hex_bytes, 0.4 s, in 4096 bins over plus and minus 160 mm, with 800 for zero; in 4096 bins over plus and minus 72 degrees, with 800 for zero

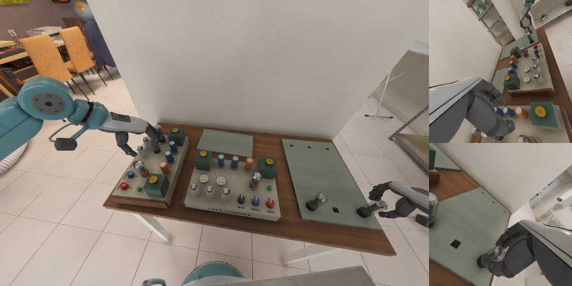R 510 460 170, 0 100 0, 24 0 97, 34, tips 15 22 124, 21 71 125, 4 71 125. L -216 337 293, -1 100 0, -85 0 -53, 45, tips 15 -17 124, 21 -77 125, 4 -77 125. Base. Head -6 47. Camera 551, 0 73 69, 100 0 0

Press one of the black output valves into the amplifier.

7FE803838800800800C688038448018057A080180179E80180080080080080080088B800800800800800800800800800800800800800800
